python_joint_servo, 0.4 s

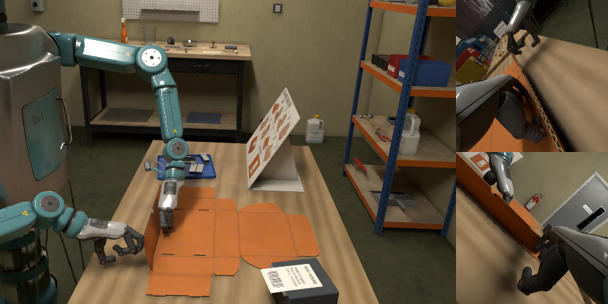R joints -8 37 -42 125 -32 -53 63, 354 -161 25, 34 4 -94, 93 11 34, 26, tips 16 18 106, 16 75 107, 6 43 74. L joints 92 9 -145 80 11 12 71, 426 26 -2, 0 0 -100, -3 100 0, 26, tips 16 -19 106, 16 -76 106, 6 -44 74. Torso joints 358. Base. Camera 596 -995 657, 0 93 -38, 100 2 4
right.servo_j([-0.139, 0.652, -0.741, 2.175, -0.553, -0.926, 1.095])
right.gripper.move(0.026)
right.move_thumb(0.016, 0.018, 0.106)
right.move_index(0.016, 0.075, 0.107)
right.move_middle(0.006, 0.043, 0.074)
left.servo_j([1.610, 0.154, -2.535, 1.400, 0.197, 0.208, 1.245])
left.gripper.move(0.026)
left.move_thumb(0.016, -0.019, 0.106)
left.move_index(0.016, -0.076, 0.106)
left.move_middle(0.006, -0.044, 0.074)
torso.move(0.358)
base.move(0.000, 0.000, 0.000)

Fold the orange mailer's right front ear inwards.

right.servo_j([0.004, 0.605, -0.750, 2.092, -0.427, -0.943, 1.023])
right.move_index(0.016, 0.076, 0.107)
left.servo_j([1.579, 0.153, -2.529, 1.370, 0.193, 0.216, 1.235])
left.move_thumb(0.016, -0.018, 0.107)
left.move_index(0.016, -0.076, 0.108)
left.move_middle(0.006, -0.044, 0.075)
